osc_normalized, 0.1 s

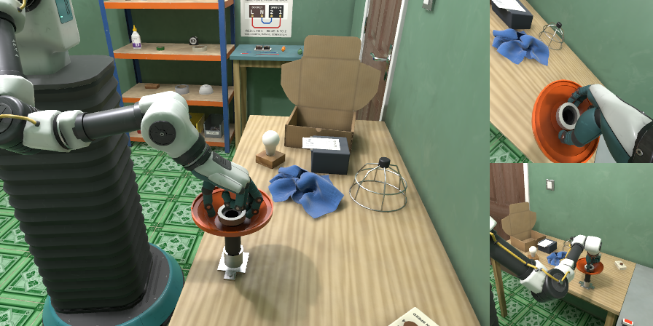R 493 -487 143, -1 -1 -100, 100 1 -1, 58, tips 15 10 124, 24 84 125, 6 84 126, -9 40 63, -21 39 59. Base. Camera 496 -1055 574, 4 87 -49, 100 -6 -1

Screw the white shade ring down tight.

[0.000, 0.000, 0.000, -0.001, 0.002, 0.244, -0.22, 0.000, 0.000, 0.000, 0.000, 0.000, 0.000, 0.000, 0.000, 0.000, 0.000, 0.000, 0.000, 0.000, 0.000, 0.000, 0.000, 0.000, 0.000]
